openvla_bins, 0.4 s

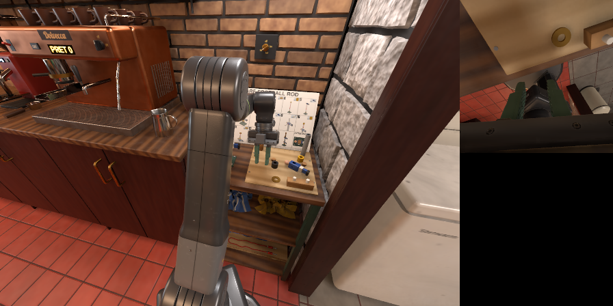R 126 32 696, -1 96 26, 89 13 -43, 29. Base. Camera 530, 0 -81 -59

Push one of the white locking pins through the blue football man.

176 138 126 93 80 119 68 128 128 128
